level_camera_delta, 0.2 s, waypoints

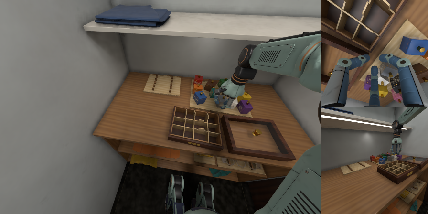R 327 433 368, 0 100 0, 17 0 99, 28, tips 0 -22 147, 19 11 146, -19 11 147. Base. Camera 560, 0 78 62, 100 0 0

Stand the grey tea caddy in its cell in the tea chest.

R500500500500500500501t500500500i500500500m500500500 B500474500
